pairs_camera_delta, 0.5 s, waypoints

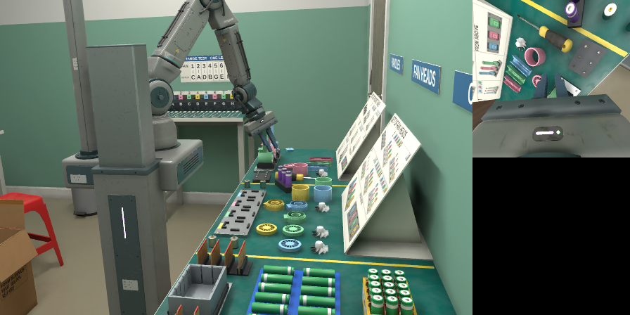R 132 -39 1669, 46 86 19, -84 50 -23, 15. Base. Camera 1285, -4 -97 -24

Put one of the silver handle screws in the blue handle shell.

position x=-45 y=+39 z=-19 rotation rx=+17.9 ry=+14.0 rz=+25.4 | base forward=+0 left=+0 turn_left=+0.0
